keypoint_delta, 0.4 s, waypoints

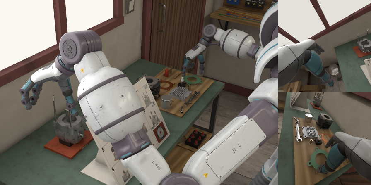R 342 974 1875, 3 99 -11, -95 -1 -32, 59, tips 22 4 153, 22 112 155, 8 55 93. L -240 598 908, 0 100 0, 95 0 -31, 119, tips 21 14 152, 30 -130 154, 6 -130 154. Base. Camera 1038, 2 51 86, 100 -3 0

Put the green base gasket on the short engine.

R501530500504500501495500499t500500500i500500500m500500500 L500500500 B500500500
